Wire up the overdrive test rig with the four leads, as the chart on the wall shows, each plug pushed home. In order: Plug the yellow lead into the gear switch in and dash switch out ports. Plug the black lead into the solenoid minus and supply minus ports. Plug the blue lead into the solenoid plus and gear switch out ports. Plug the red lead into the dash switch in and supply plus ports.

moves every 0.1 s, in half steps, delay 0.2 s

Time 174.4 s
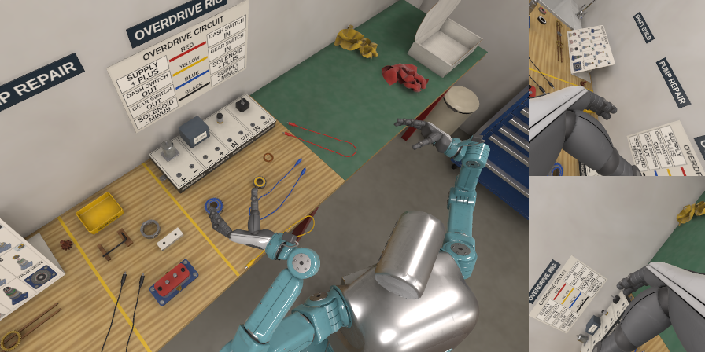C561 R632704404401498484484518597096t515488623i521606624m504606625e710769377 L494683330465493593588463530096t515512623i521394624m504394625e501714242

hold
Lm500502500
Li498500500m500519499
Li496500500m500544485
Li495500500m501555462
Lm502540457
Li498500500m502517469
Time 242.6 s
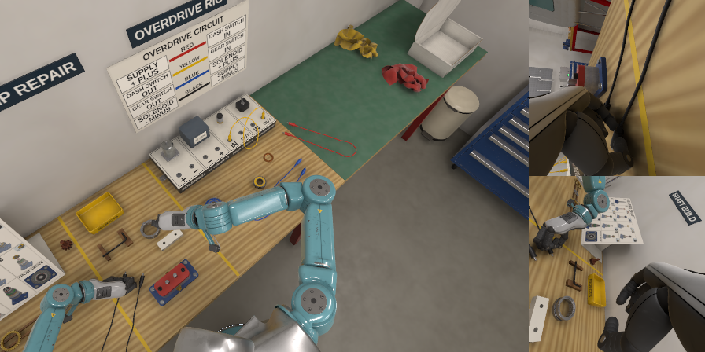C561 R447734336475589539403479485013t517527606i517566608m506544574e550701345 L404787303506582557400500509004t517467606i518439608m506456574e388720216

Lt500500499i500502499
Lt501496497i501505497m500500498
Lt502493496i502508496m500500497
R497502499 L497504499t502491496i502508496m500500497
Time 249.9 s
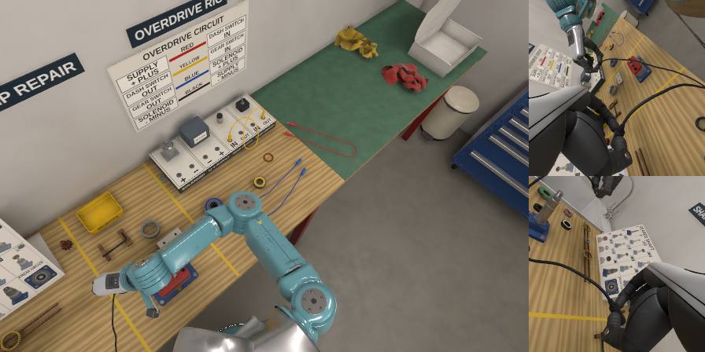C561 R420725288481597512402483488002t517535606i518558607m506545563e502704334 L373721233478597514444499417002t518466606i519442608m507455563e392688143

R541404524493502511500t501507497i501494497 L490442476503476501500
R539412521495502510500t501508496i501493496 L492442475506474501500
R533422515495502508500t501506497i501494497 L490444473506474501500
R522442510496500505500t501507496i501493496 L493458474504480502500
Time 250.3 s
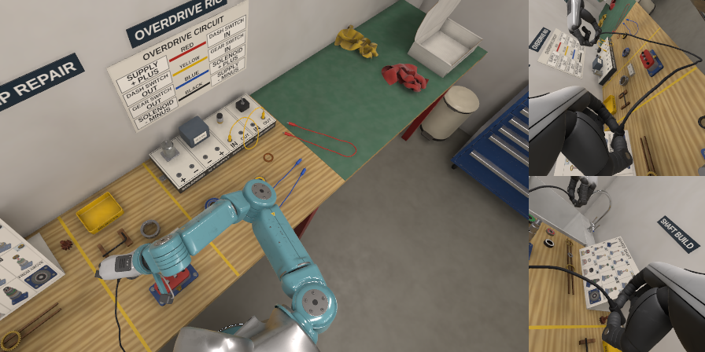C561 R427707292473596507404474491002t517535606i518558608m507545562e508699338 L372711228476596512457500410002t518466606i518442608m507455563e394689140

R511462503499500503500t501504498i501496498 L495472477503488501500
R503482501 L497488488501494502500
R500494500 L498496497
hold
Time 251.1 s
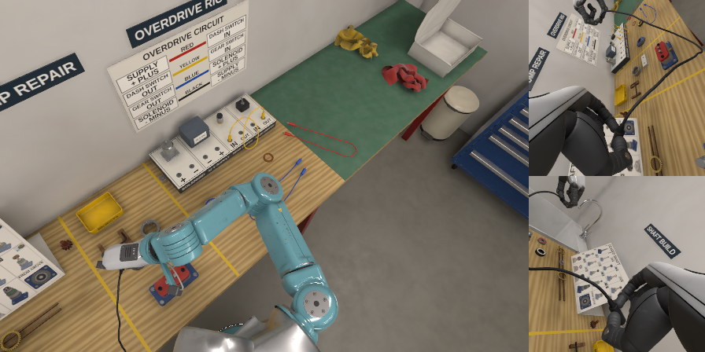C561 R431696293470595506405470492002t517535606i519558607m507545562e511693340 L370703222472595511469502405002t518466606i518442608m507455563e397689137

hold
hold
hold
hold
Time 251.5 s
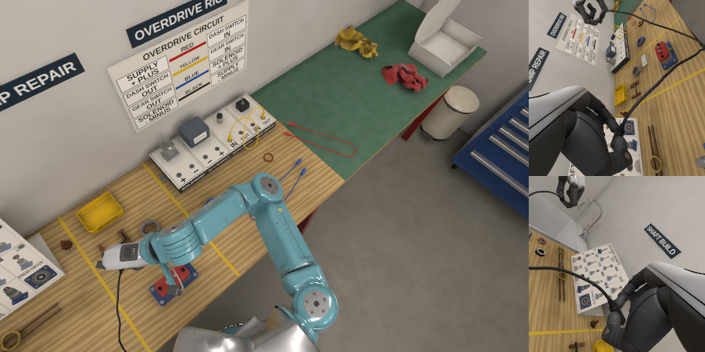C561 R431696293470595506405470492002t517535606i519558607m507545562e511693340 L370703222472595511469502405002t518466606i518442608m507455563e397689137

hold
hold
hold
hold
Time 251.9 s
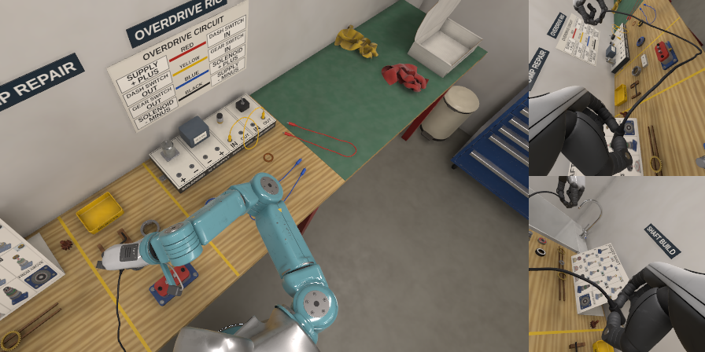C561 R431696293470595506405470492002t517535606i519558607m507545562e511693340 L370703222472595511469502405002t518466606i518442608m507455563e397689137

R500500500498500501500
hold
hold
hold
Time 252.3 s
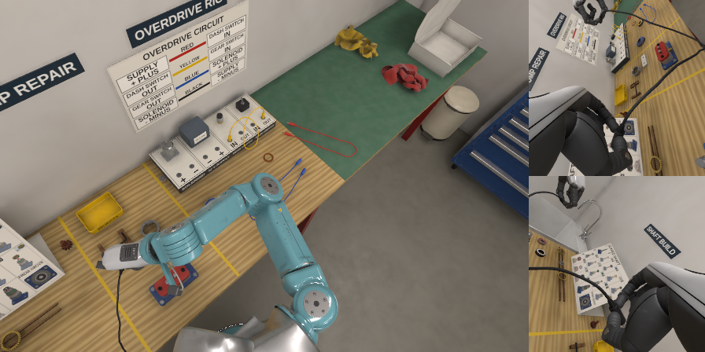C561 R431696293469595505405470493002t517535606i519558607m507545562e512693340 L370703222472595511469502405002t518466606i518442608m507455563e397689137

hold
hold
B500499500
B500495500
B501487500
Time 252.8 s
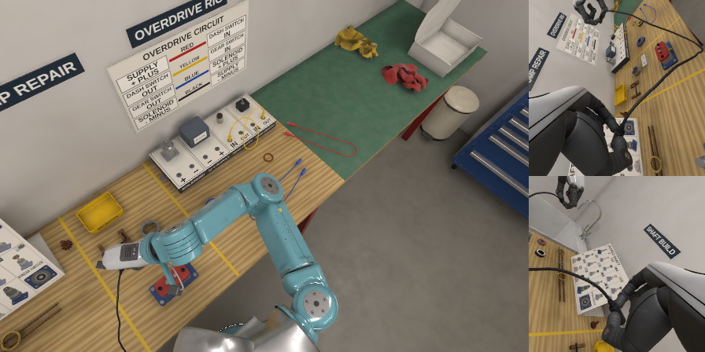C561 R431696293469595505405470493002t517535606i519558607m507545562e512693340 L370703222472595511469502405002t518466606i518442608m507455563e397689137

B503476500
B504466500
B504457500
B504449501
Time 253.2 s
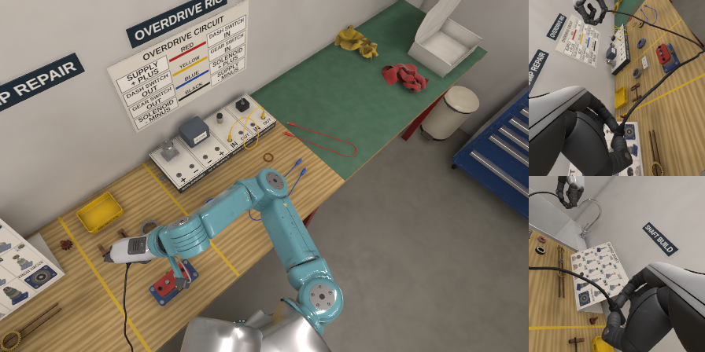C561 R435696298469595506405470493002t517535606i519558607m507545562e515693344 L375703228472595512469503405002t518466606i518442608m507455563e401689141

B505443501
B506439500
B506436500
B506434501
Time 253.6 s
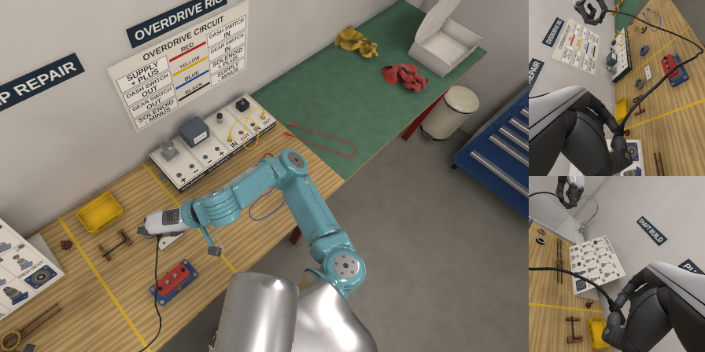C561 R451696316469595505405470492002t517535606i519558607m507545562e530693360 L391703245472595512469503405002t518466606i518442608m507455563e416689157

B506434501
B506436500
B506439500
B505444500
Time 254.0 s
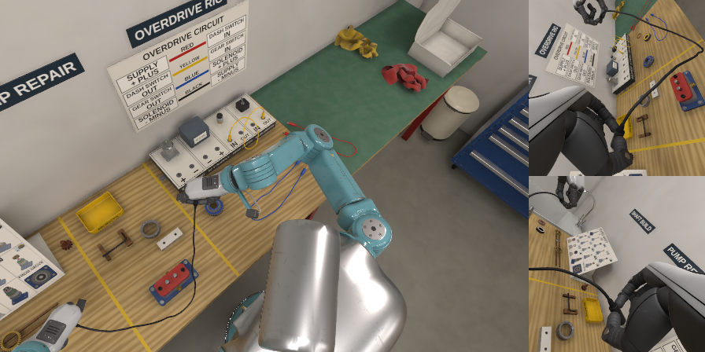C561 R471696338469595505405470492002t517535606i519558607m507545562e549693382 L410703266472595511470502405002t518466606i518442608m507455563e435689178

B505451500
B504458500
B503467501
B502477501
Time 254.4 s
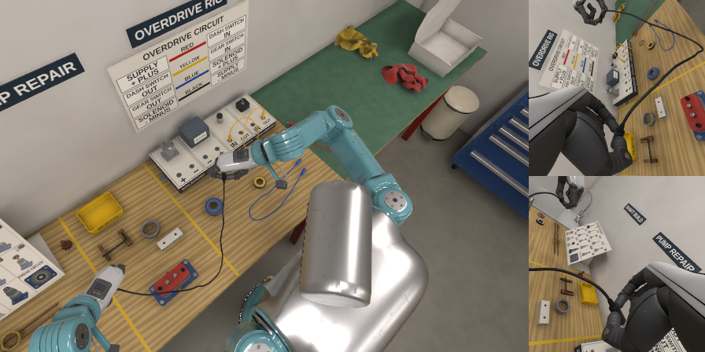C561 R487696356469595505405469492002t517535606i519558607m507545562e566693401 L427702285472595511470502405002t518466606i518442608m507455563e452689197

B501487500
hold
hold
B500500500
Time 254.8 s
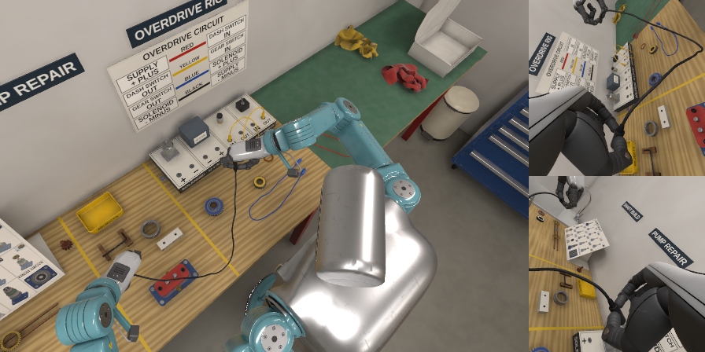C561 R493696362469595505405470492002t517535606i519558607m507545562e573693409 L433702291472595511470502405002t518466606i518442608m507455563e460689205

hold
hold
hold
hold
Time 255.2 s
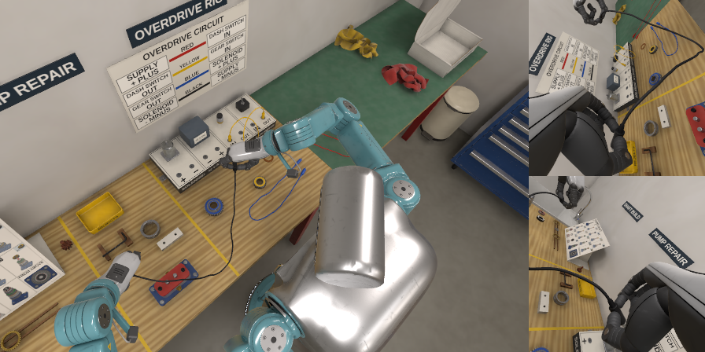C561 R493696362469595505405470492002t517535606i519558607m507545562e573693409 L432703291472595511470502405002t518466606i518442608m507455563e460689205

hold
hold
R500504504496502500500t501505498i501495497 L501504506503500498500i501505497
R499510510492506502500t501506498i501494497 L501508513507498493500t500495497i501506496
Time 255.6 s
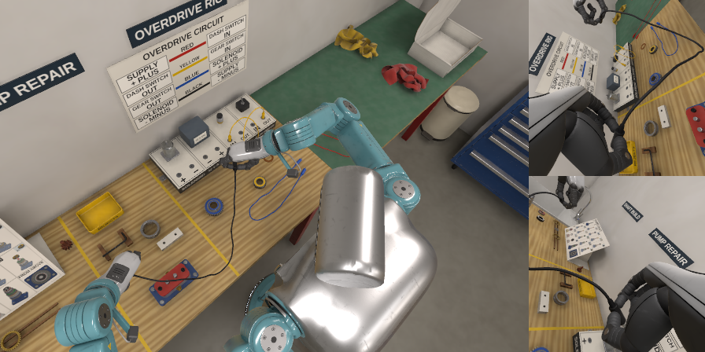C561 R493696362469595505405470492002t517535606i519558607m507545562e573693409 L432703291472595511470502405002t518466606i518442608m507455563e460689205

R497518518485510502500t501506497 L501516528515496486500t500494497
R497524525480514503500 L498524543521496480500t500493497i501507496
R494532532476520503500 L496532554526494477500i501507497
R492536533474522504500 L492536564527494474500
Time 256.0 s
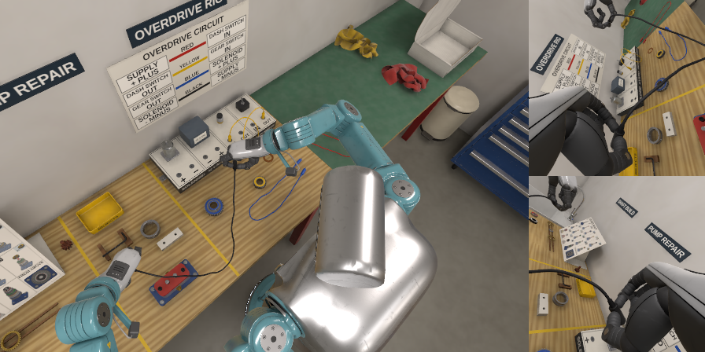C561 R492699365468595498405468502002t518535606i519558607m507545562e577698410 L433706297480596520472514405002t517466606i518442607m507455563e460690205

R490538534474522504500 L492540571524494471500t501492497i502508496
R489538535474522504500 L490542576523494469500t501490496i502510495
R487540536474524504500 L488544580523492469500t501489495i502511494
R489540535475526506500 L486548581521490469500t501488493i502512492
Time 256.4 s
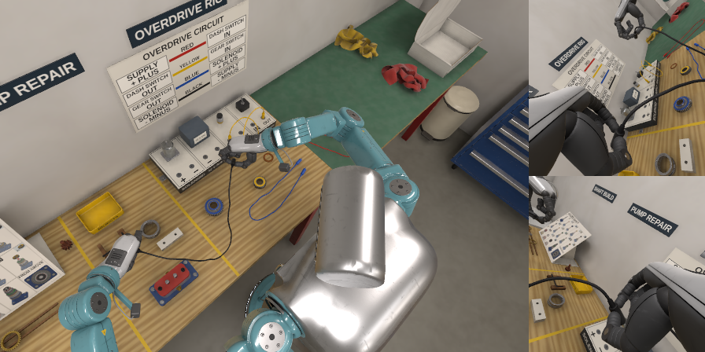C561 R490707372464592486408468523002t518535606i519558607m507545562e582707410 L432714312499593536482536408002t517466607i519443608m507455563e456689210

R489538532478526506500 L490550583520488467500t502486492i503513491
R490538534478526506500 L492550587517488466500t502485492i503514491
R492538533480526505500 L494548586514486466500
R494538532480526505500 L497548586512484467500
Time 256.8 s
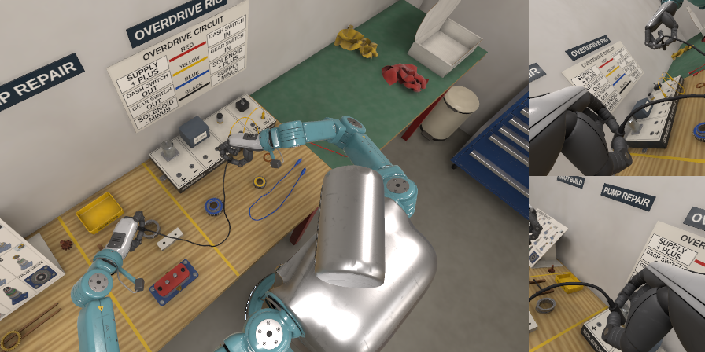C561 R488715379457587478416470545002t518535606i519558607m507545562e586716409 L430724330517585549500550413002t517466607i518443608m507455563e448690221

R495536531481526507500 L500546584511482468500
R498534532482526509500 L504546582506480468500
R500532531484524508500 L509544579505478469500
R501532528485524507500 L514542576505476469500
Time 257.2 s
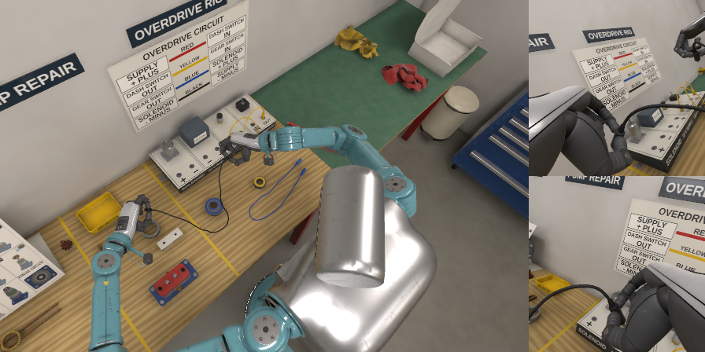C561 R486722385448582474427474564002t518535606i519558607m507545562e590724406 L431733348530576558523553418002t517466607i519443608m507455563e443696235

R504532526486526508500 L515538571504474472500
R505530523487524510500 L516534565502472473500
R505528523487524510500e518526487 L518532560502472473500
R506526525489522509500e517524485 L522530555500470474500
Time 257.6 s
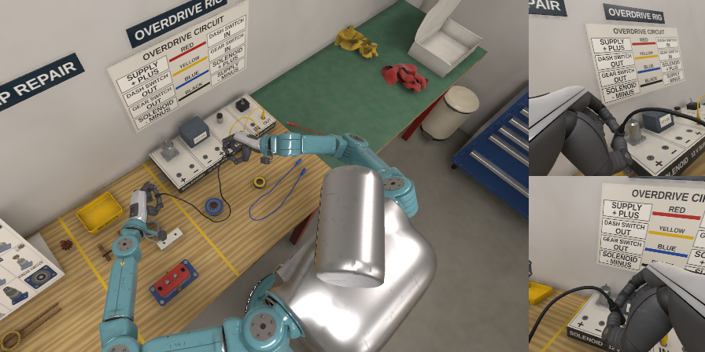C561 R487729391439576476441477578002t518535606i519558607m507545562e594731403 L434742363535568565548547426002t517466607i519443608m507455563e441704246

R506526522489522509500e516528483 L522528552499468475500
R508524521490522511500 L525526548500468477500t501487493i502512492
R510524520490522511500 L524526544498468478500t501491495i502509494m500500499
R510522520492520510500 L522522540499468479500t500494497i498506496
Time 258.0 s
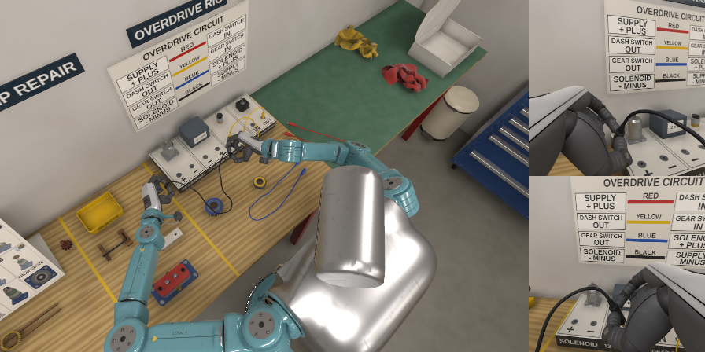C561 R487733395431570480454480587002t518535606i519558607m507545562e596735400 L438747373532562571569536437002t517466607i519443608m507455563e441709253

R509522518492520510500 L523520538499466479500t502495498
R507524519492520510500 L524520535499466479500i499507496
R507522519493520511500 L523520530498466482500
R508522516493518511500 L522518529498464482500
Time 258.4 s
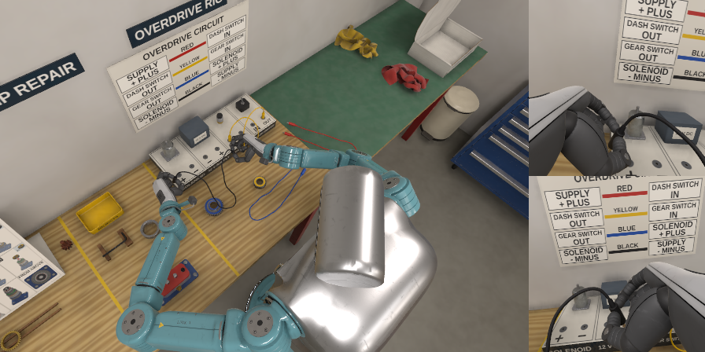C561 R489738400423563487471484594002t518535606i519558607m507545562e600742395 L443752383523558578588522458002t517466607i518443608m507455562e444718264

R508522516493518511500 L521516530500464484500
R508522516491518512500 L519518528500464484500
R506522517491518512500 L517516525501464486500
R506522517493518511500 L517516525499464487500
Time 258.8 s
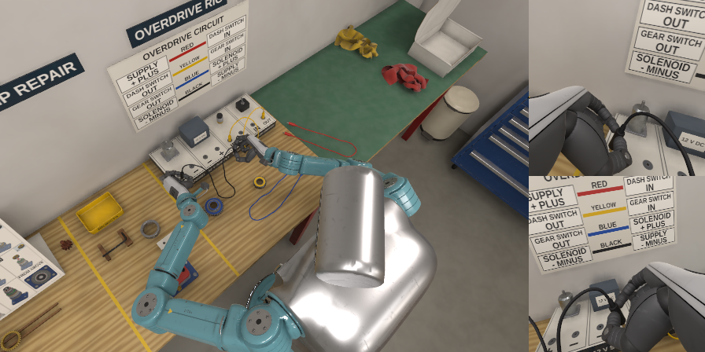C561 R490742404418556494483487598002t518535606i519558607m507545562e601746390 L446755388511557582597511479002t517466607i518443608m507455562e448724272

R504522518493518511500 L514518527499472491500
R503524517494518513500 L511518529500482493500
R502520515493514511500e501514478 L505516523501490497500
R502514511495510508500e501508486 L500512516
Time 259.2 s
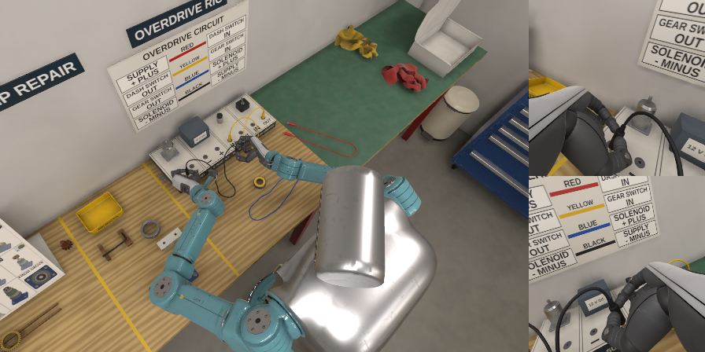C561 R491747408413549502497491600002t518535606i519558607m507545562e602751384 L449759394498556583600503501002t517466607i518443608m507455562e455730284

R501508506498506504500e500504493
R500504500 L499502503
L500500500
hold
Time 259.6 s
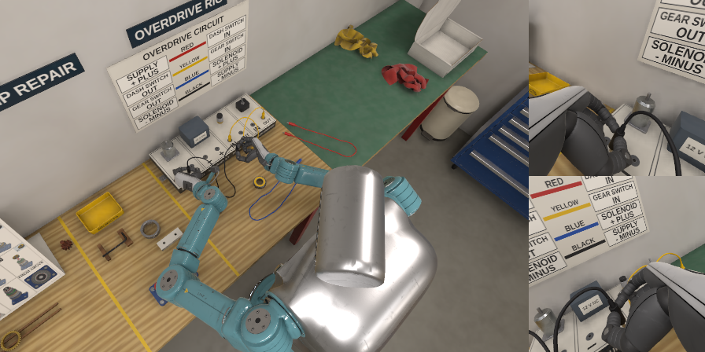C561 R492749410411544506504494600002t518535606i519558607m507545562e602754381 L449761397496556583600502504002t517466607i518443608m507455562e459731288

hold
L500500507
L500502519502500499500
L499506533507500500500e514496527
L498512543512500500500e523502533
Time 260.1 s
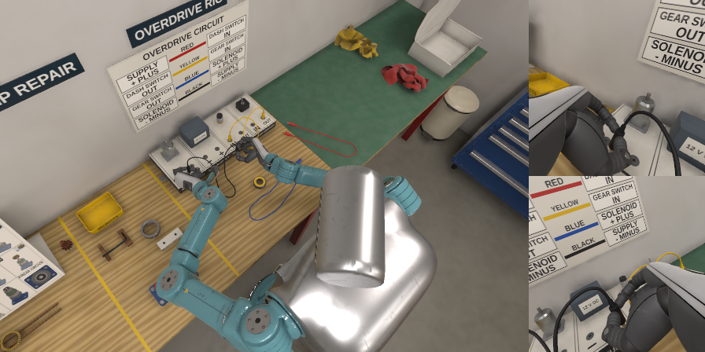C561 R492749410411544506504494600002t518535606i519558607m507545562e602754381 L450761397496556583600502504002t517466607i518443608m507455562e459731289

L497522544517500501500e536522527
L497534537520500502500t501492497m500500501e545536519
L501536521514500503500t502491496i502508495
L501530509506500501500t502490495i502510494
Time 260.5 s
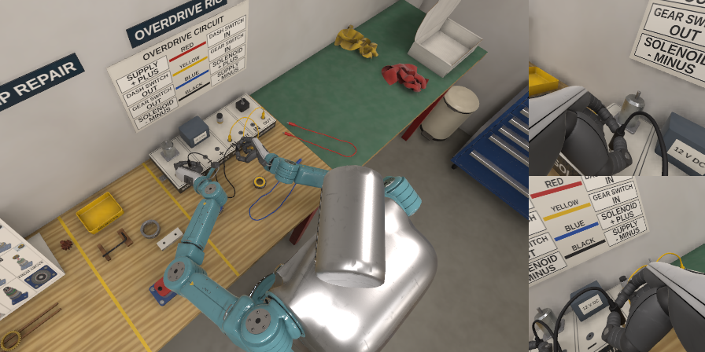C561 R492749410411544506504494600002t518535606i519558607m507545562e602754381 L449764407496548588600502504002t517466607i518443608m507455562e466735295

L501520502i502509495
L500516500t501493497i501506497m500500499
L499510498
L500506500
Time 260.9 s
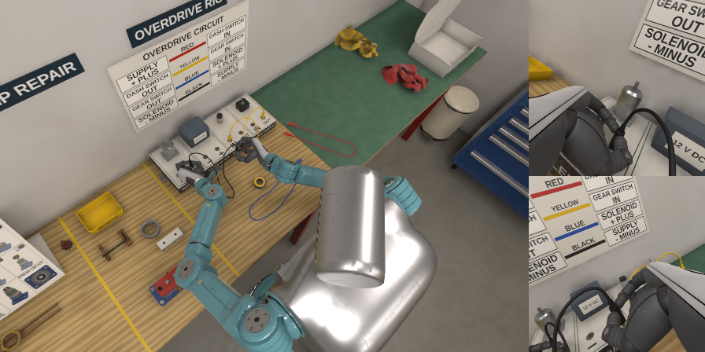C561 R492749410411544506504494600002t518535606i519558607m507545562e602754381 L449769409496544590600502504002t518466607i519443608m507455563e469737296

Lt500492496i501508496
Lt500490495i501509495m500500501
Lt500489494i502510494
Lt500487493i502512493
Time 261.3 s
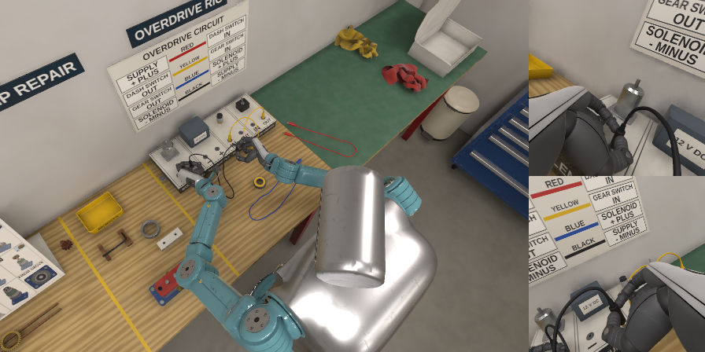C561 R492749410411544506504494600002t518535606i519558607m507545562e602754381 L449770409496544590600503504002t519466607i519443608m507455562e470737297

Lt501486492i503513492
L499506498501500502500t502480488i504518487
L501512497500500504500t502479486i505519486
L502516499499500506500t502478486i505520486
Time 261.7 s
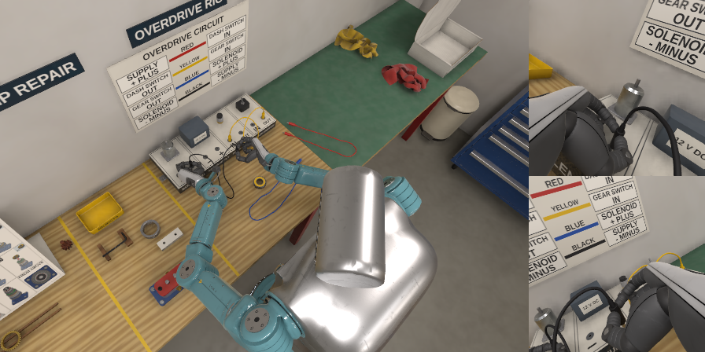C561 R492749410411544506504494600002t518535606i519558607m507545562e602754381 L449770409495544590600503504002t519466607i518443608m507455563e470738296

L503520498497500507500t501478486
L503524498498500508500
L503524498498500508500
L505528497497500507500
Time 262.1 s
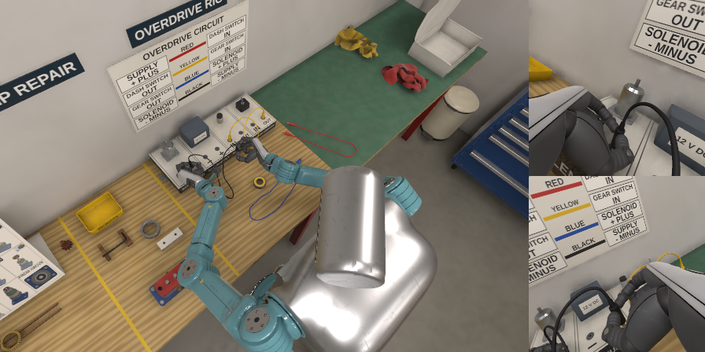C561 R492749410411544506504494600002t518535606i519558607m507545562e602754381 L449772409494544590600507504001t521465607i518443608m507455563e471738297

L505530497499500506500
L505532497498500504500
hold
hold
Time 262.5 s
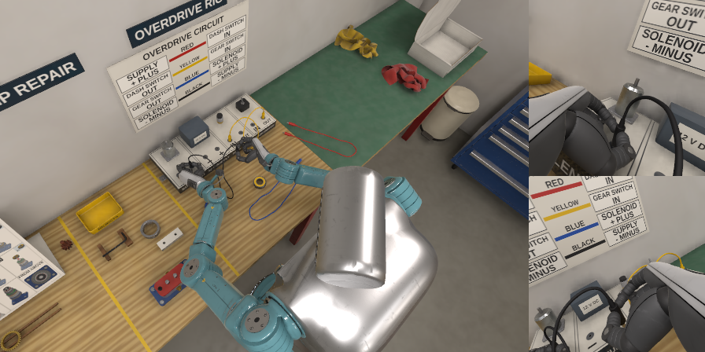C561 R492749410411544506504494600002t518535606i519558607m507545562e602754381 L449773409491543590599513504000t524463606i518443608m507455563e472739298

hold
hold
L501516497t496482489i504519488
L501512497500500500500t496484490i504517489
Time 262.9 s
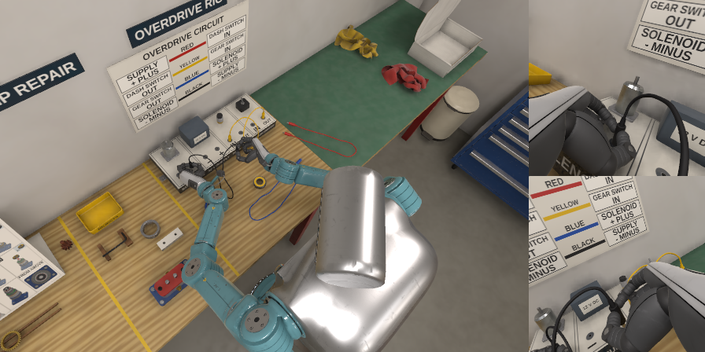C561 R492749410411544506504494600002t518535606i519558607m507545562e602754381 L449774409490543590599514504000t524463606i518442608m507455563e473739298

L499506498t496485491i504517490
L497502499t497489493i502513493
Lt499496498i501505498
L497502499t501500500i498500500
Lt500499500i495498500
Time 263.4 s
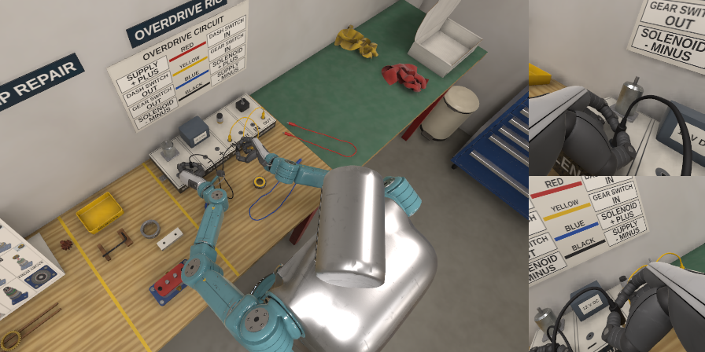C561 R492749410411544506504494600002t518535606i519558607m507545562e602754381 L449774409491543590599514504000t524465606i523443608m507455563e473739298

Lt500501500i498498500
Lt500502500i499497499
Lt499506500i499494499m500500502
Lt496508501i499493499m500501505
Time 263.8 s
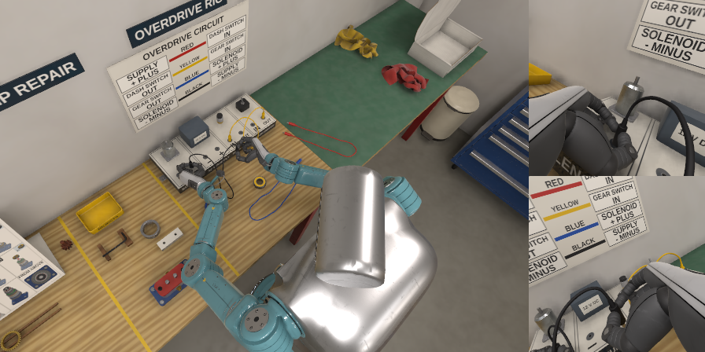C561 R492749410411544506504494600002t518535606i519558607m507545562e602754381 L449774409490543590599514504003t525466606i518441609m507455563e473739298

Lt494507501m500502507
Lt495502500i500498500m500501507
Lt497499499m500500506
hold
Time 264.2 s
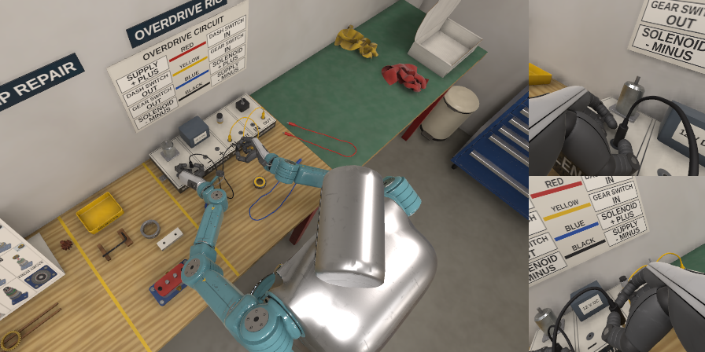C561 R492749410411544506504494600002t518535606i519558607m507545562e602754381 L449774409490543590599514504013t520474607i517434607m507457569e473739298

Lt499499500
Lt499500500
L500498500m500500501
L500496496t499500500
R498500501 L501494490
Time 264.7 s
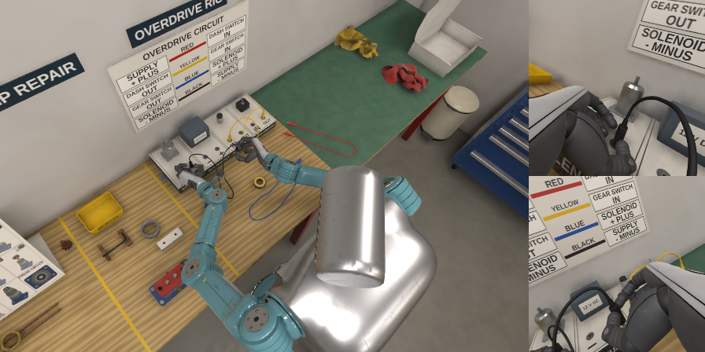C561 R492749410411544506504494600002t518535606i519558607m507545562e602754381 L449774409490543590599514504012t518472606i518434608m507456574e473739298

R497500502 L504486479
R497502502 L505474466498500501500
R498504504499500498500 L506452452490504506500e471510445
R496504505501500497500 L508430441481506514500
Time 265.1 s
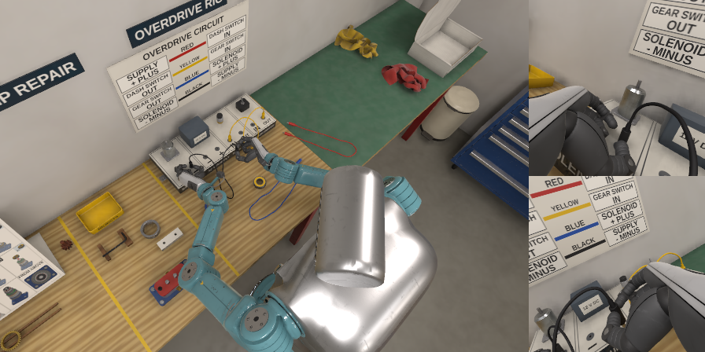C561 R491749410411544506504494600002t518535606i519558607m507545562e602754381 L449771406490543590599514504012t517472606i518434608m507457574e471740295

R497504507501502497500 L508420441475508520500
R499506506 L507422446471510522500
R499504506 L505430455470512521500e447456471
R498504504 L504436460469514519500e452450480
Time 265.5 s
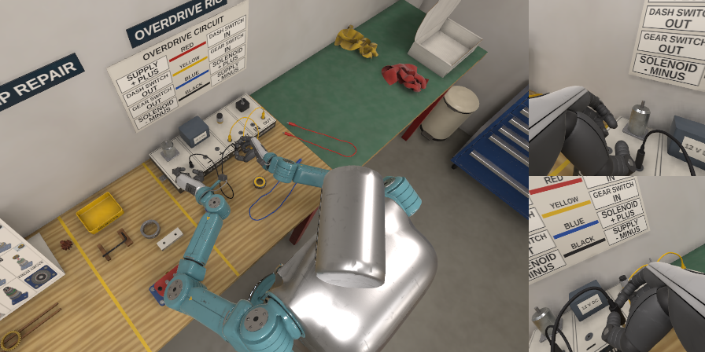C561 R490750411411546507505494600002t518535606i519558607m507545562e601753381 L451756392488557582596527495012t517472606i518434608m507457574e461737282

R498502504 L501444464469514519500e459450483
R498502504 L501450467469516519500e466450486
R498502504 L501456471469518519500e468452487
R498502504 L500460474471518518500e471452487
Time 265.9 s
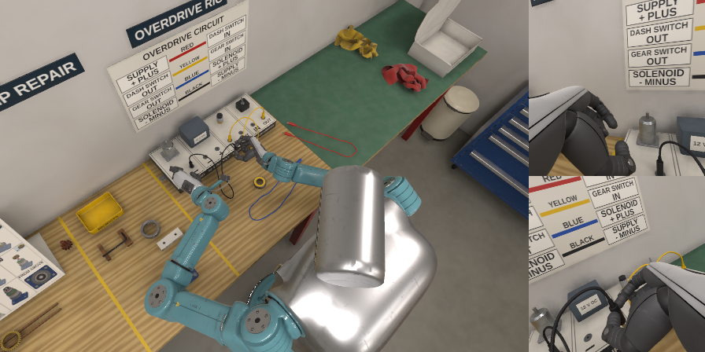C561 R490751412411546507505494600002t518535606i519558607m507545562e601753381 L451744384487571569590537478012t517472606i518434608m507457574e452727278

R498502504500502500500 L499462475471520518500
R496502505 L499464475472522515500
R495502503 L498466473473524514500
R495502503498502501500 L496470474476526515500
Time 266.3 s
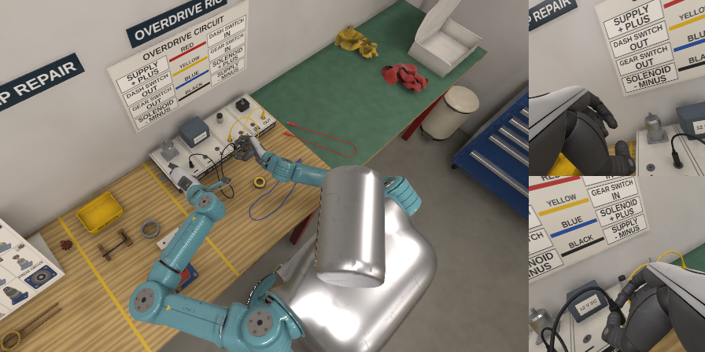C561 R489751413411546507505494600002t518535606i519558607m507545562e600753381 L451736378486583555581541458012t517472606i518434608m507457574e446717275

R492504502499502503500 L497472476478528514500
R490504504 L497474476479528515500
R489506505499502503500 L495474477481530514500
R489506505499502503500 L496476474481532514500
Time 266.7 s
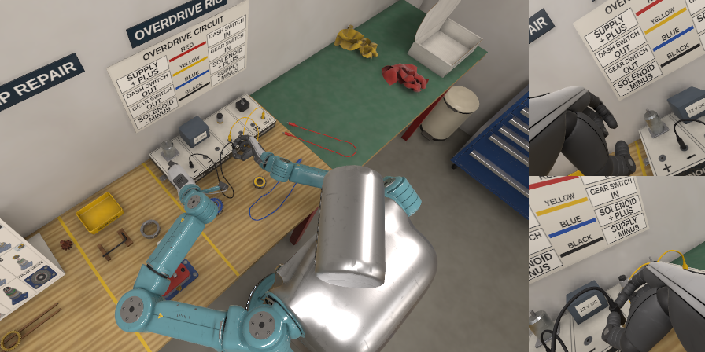C561 R488752414411545508506495600002t518535606i519558607m507545562e599754380 L450731372486589543566541436012t517472606i518434608m507457574e442709269

R484508505499502503500 L495478473483532515500
R479508504500502504500 L495478473485532514500e490462461
R473512505499502506500 L494478471486532516500e493464458
R464518506500504507500 L494476466486532516500e497466460
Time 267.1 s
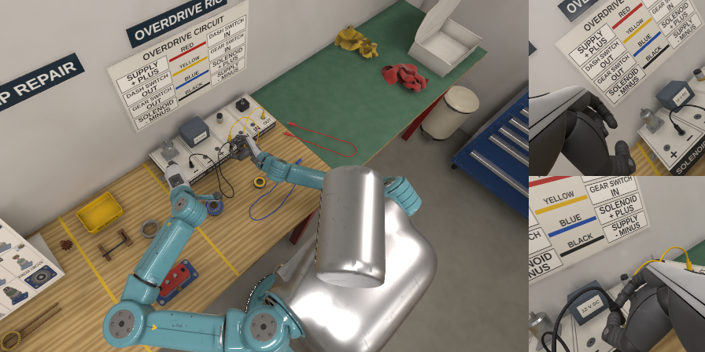C561 R485753415410543509508495600002t518535606i519558607m507545562e597754379 L450727367486592536547538420012t517472606i518434608m507457574e440703263

R453524508500504507500 L495474465488530515500e498468459
R448532506498504508500 L497472464491526512500
R455528507i501493496 L498476473494520509500
R470522504t500508496i501491495 L498484482496512505500
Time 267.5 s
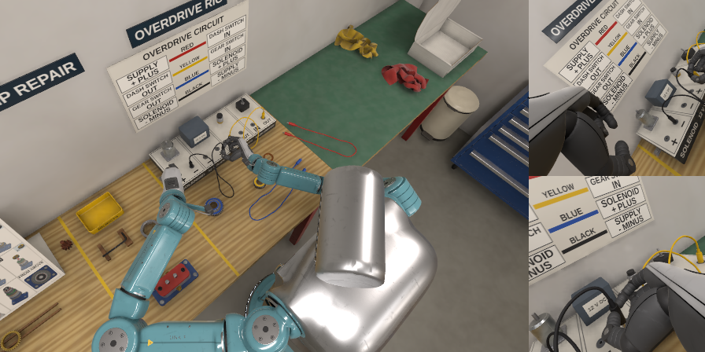C561 R477757416408539511510496599002t518535606i519558607m507545562e590755376 L448721360483593531524534409012t517472606i518434608m507457574e439696255

R485510502t500507497i501492496 L499492491
Rt500506498i501493497
L500500500500500500500
hold
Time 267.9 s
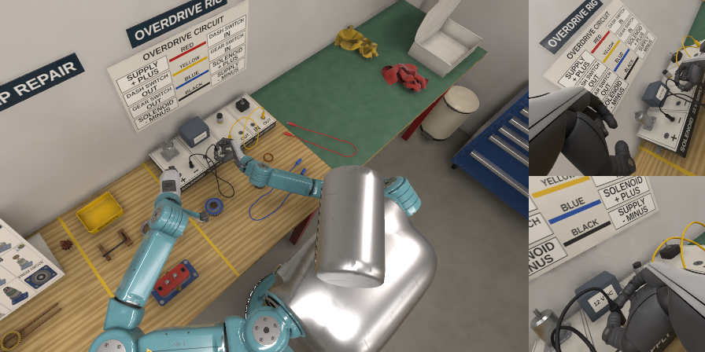C561 R471761417408537511511497599002t517535606i518558607m507545562e583755373 L448718356482594530516533407012t517472606i518434608m507457574e439693250

Rt501506497
hold
R496502500
R488502503
R474504504e476490503
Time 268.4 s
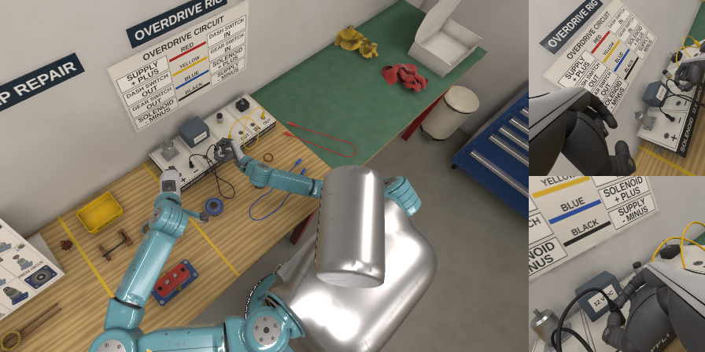C561 R471761417408537511511497599002t517534607i518557608m507545562e582755373 L448718356482594530516533407012t517472606i518434608m507457574e439693250

R461508505e462486500
R454516505e455484495
R458528505e456486489
R472534503t501507497i501493496e468490489
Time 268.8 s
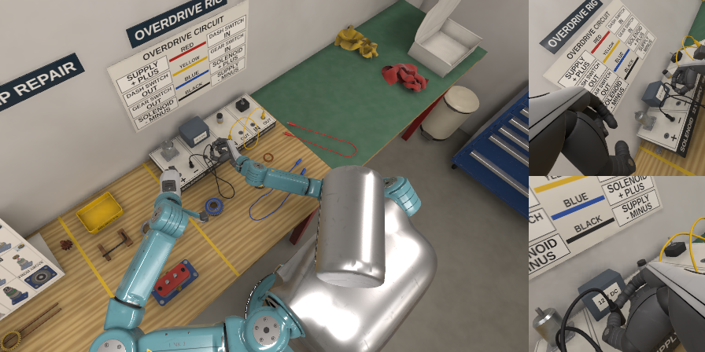C561 R466762418408537511511497599002t517534607i518557608m507545562e578753373 L448718356482594530516533407012t517472606i518434608m507457574e439693250

R485530502i501494497
R496524500
R500518500
R500514500
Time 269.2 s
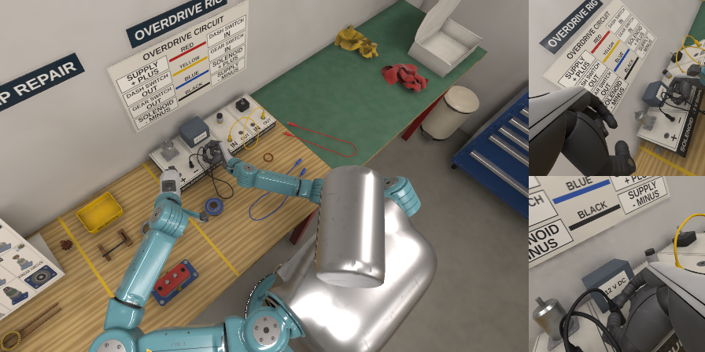C561 R459769418408537511511497599002t517534607i518557608m507545562e571751371 L448718356482594530516533407012t517472606i518434608m507457574e439693250

R500508500
Rt502509496i502492496
Rt502510495i502491495
R502506499t502511494i502489494
